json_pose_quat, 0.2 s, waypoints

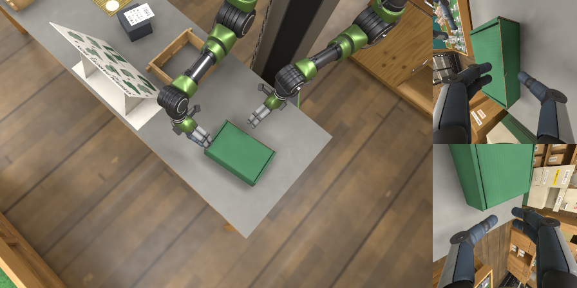R 533 -314 139, 38 67 -64, 24 60 77, 24, tips 0 -21 146, 12 20 147, -12 20 147. L 408 -129 117, 53 -46 -72, -54 47 -70, 44, tips 0 31 145, 12 -30 147, -12 -30 147. Base. Camera 835 -278 1167, -29 1 -96, -13 99 5
{"right": {"position": [0.533, -0.314, 0.139], "rotation": [0.126, 0.192, 0.885, 0.406], "gripper": 0.024, "thumb": [0.000, -0.021, 0.146], "index": [0.012, 0.020, 0.147], "middle": [-0.012, 0.020, 0.147]}, "left": {"position": [0.408, -0.129, 0.117], "rotation": [0.155, -0.386, 0.843, -0.342], "gripper": 0.044, "thumb": [0.000, 0.031, 0.145], "index": [0.012, -0.030, 0.147], "middle": [-0.012, -0.030, 0.147]}, "base": [0.000, 0.000, 0.000]}

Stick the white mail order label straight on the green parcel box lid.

{"right": {"position": [0.533, -0.314, 0.140]}, "base": [-0.002, 0.004, -0.056]}
